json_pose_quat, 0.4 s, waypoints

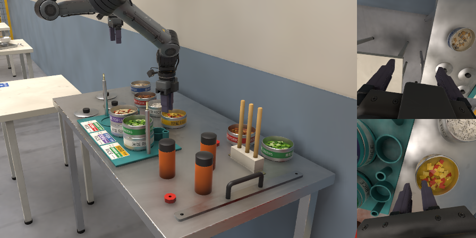R 230 -422 92, 0 0 -100, 83 55 0, 24. L 257 296 259, 0 0 -100, 0 -100 0, 94. Base. Camera -343 -1613 583, 43 82 -38, 89 -46 0
{"right": {"position": [0.230, -0.422, 0.092], "rotation": [0.002, 0.473, 0.881, -0.001], "gripper": 0.024}, "left": {"position": [0.257, 0.296, 0.259], "rotation": [0.000, -1.000, 0.000, 0.000], "gripper": 0.094}, "base": [0.000, 0.000, 0.000]}

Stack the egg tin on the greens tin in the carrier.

{"right": {"position": [0.230, -0.422, 0.053], "rotation": [-0.002, 0.476, 0.879, 0.003], "gripper": 0.000}}
